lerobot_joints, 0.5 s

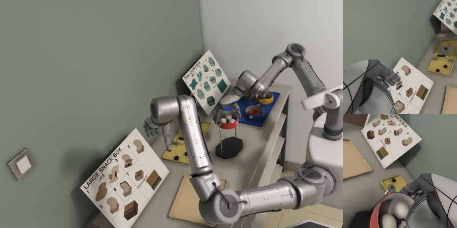R joints 100 77 -77 137 82 -61 57, 540 -140 1012, 0 0 -100, 85 53 0, 104, tips 9 -10 132, 25 113 135, 7 114 135, -11 113 131. L joints 95 76 -37 90 102 -99 14, 603 351 1251, 0 -1 -100, -87 50 0, 104, tips 9 10 133, 25 -112 135, 6 -113 135, -11 -113 131. Torso joints 560. Base. Camera 27 1085 1995, 47 -68 -56, -87 -48 -15
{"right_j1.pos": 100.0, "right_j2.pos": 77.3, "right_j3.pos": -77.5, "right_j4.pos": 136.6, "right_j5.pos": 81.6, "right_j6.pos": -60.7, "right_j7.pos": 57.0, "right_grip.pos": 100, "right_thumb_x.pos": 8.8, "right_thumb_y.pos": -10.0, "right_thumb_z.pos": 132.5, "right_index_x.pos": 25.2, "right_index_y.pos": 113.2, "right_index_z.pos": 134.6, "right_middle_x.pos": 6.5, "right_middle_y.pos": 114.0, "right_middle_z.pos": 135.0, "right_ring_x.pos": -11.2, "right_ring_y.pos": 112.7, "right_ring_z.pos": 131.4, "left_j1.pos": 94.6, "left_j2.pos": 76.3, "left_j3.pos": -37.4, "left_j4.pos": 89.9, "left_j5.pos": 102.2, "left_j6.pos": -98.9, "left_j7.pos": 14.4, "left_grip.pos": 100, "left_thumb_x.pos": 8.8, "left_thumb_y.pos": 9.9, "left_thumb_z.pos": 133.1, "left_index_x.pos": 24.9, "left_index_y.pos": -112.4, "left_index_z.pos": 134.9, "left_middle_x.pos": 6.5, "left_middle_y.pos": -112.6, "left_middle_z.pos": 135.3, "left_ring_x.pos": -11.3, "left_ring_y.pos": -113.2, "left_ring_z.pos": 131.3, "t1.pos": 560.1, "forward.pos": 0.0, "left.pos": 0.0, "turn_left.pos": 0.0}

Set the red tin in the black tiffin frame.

{"right_j1.pos": 97.9, "right_j2.pos": 76.7, "right_j3.pos": -78.4, "right_j4.pos": 137.8, "right_j5.pos": 77.7, "right_j6.pos": -60.3, "right_j7.pos": 59.4, "right_grip.pos": 90, "right_thumb_x.pos": 7.8, "right_thumb_y.pos": 11.0, "right_thumb_z.pos": 135.5, "right_index_x.pos": 24.0, "right_index_y.pos": 101.6, "right_index_z.pos": 137.9, "right_middle_x.pos": 6.4, "right_middle_y.pos": 107.3, "right_middle_z.pos": 135.3, "right_ring_x.pos": -10.3, "right_ring_y.pos": 110.6, "right_ring_z.pos": 131.4, "left_j1.pos": 94.6, "left_j2.pos": 76.3, "left_j3.pos": -37.4, "left_j4.pos": 89.9, "left_j5.pos": 102.2, "left_j6.pos": -98.9, "left_j7.pos": 14.4, "left_grip.pos": 100, "left_thumb_x.pos": 8.8, "left_thumb_y.pos": 9.9, "left_thumb_z.pos": 133.1, "left_index_x.pos": 24.9, "left_index_y.pos": -112.4, "left_index_z.pos": 134.9, "left_middle_x.pos": 6.5, "left_middle_y.pos": -112.6, "left_middle_z.pos": 135.3, "left_ring_x.pos": -11.3, "left_ring_y.pos": -113.2, "left_ring_z.pos": 131.3, "t1.pos": 560.2, "forward.pos": 0.0, "left.pos": -0.1, "turn_left.pos": 0.0}
